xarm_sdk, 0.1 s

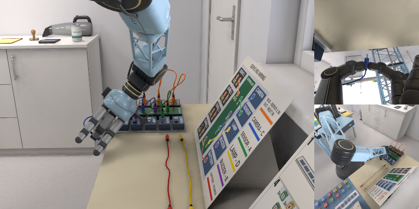R 459 118 21, -65 11 -75, -33 -93 15, 2, tips 0 -14 157, 30 127 155, 0 12 159, -30 122 159. Base. Camera 339 -862 463, 30 89 -33, 95 -33 -2
arm.set_servo_cartesian([459.4, 118.3, 21.4, 168.8, 39.7, -26.9])
arm.set_gripper_position(14)
arm.move_thumb(0.0, -14.2, 156.6)
arm.move_index(30.3, 126.5, 155.2)
arm.move_middle(0.0, 11.6, 159.1)
arm.move_ring(-30.3, 122.2, 159.3)
base.move(0.0, 0.0, 0.0)

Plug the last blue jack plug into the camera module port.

arm.set_servo_cartesian([472.0, 113.8, 11.7, 169.3, 38.6, -26.4])
arm.set_gripper_position(0)
arm.move_thumb(0.0, 2.1, 146.9)
arm.move_index(30.3, 126.0, 155.7)
arm.move_middle(0.0, -15.7, 139.6)
arm.move_ring(-30.3, 122.2, 159.7)
